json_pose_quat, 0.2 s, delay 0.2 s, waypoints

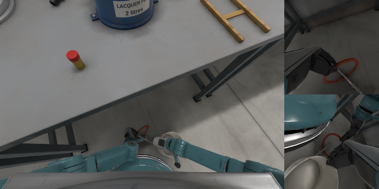R 309 -111 191, 12 -20 -97, 25 95 -16, 0, tips 16 41 125, 22 53 125, 5 54 125. L 356 40 181, 5 -39 -92, -69 -68 25, 1, tips 16 -38 125, 24 -54 125, 4 -55 125. Base. Head 0 68. Camera 280 0 1030, 38 0 -93, 0 -100 0
{"right": {"position": [0.309, -0.111, 0.191], "rotation": [0.071, 0.120, 0.986, -0.090], "gripper": 0.000, "thumb": [0.016, 0.041, 0.125], "index": [0.022, 0.053, 0.125], "middle": [0.005, 0.054, 0.125]}, "left": {"position": [0.356, 0.040, 0.181], "rotation": [0.175, 0.911, -0.362, 0.095], "gripper": 0.001, "thumb": [0.016, -0.038, 0.125], "index": [0.024, -0.054, 0.125], "middle": [0.004, -0.055, 0.125]}, "base": [0.000, 0.000, 0.000], "head": [-0.002, 1.185]}

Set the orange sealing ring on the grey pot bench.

{"right": {"position": [0.310, -0.124, 0.194], "rotation": [0.068, 0.119, 0.986, -0.099], "thumb": [0.022, 0.072, 0.109], "index": [0.019, 0.034, 0.116], "middle": [0.004, 0.048, 0.122]}, "left": {"position": [0.356, 0.040, 0.185], "gripper": 0.000, "thumb": [0.022, -0.070, 0.109], "index": [0.020, -0.037, 0.116], "middle": [0.005, -0.046, 0.121]}}
